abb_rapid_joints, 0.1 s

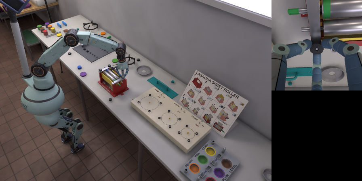R joints 45 38 67 6 69 -99, 423 -433 149, 0 -1 -100, 63 78 -1, 21, tips 0 -19 146, 17 8 146, -15 9 146. Torso joints 261. Base. Camera -436 -1447 1250, 51 51 -69, 71 -70 0
MoveAbsJ [45.5,37.8,66.9,6.3,68.7,-98.7], vmax, fine, tool0;
g_MoveTo 21.2;
Set_thumb [0.0,-18.9,146.4];
Set_index [17.3,8.3,145.8];
Set_middle [-15.1,9.3,146.3];
Set_torso [261.1];
Set_base [0.0,0.0,0.0];

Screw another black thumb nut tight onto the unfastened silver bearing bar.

MoveAbsJ [45.5,37.9,66.7,6.5,68.9,-71.3], vmax, fine, tool0;
g_MoveTo 6.3;
Set_thumb [0.0,-8.5,141.9];
Set_index [4.4,3.4,139.8];
Set_middle [-3.0,1.5,139.3];
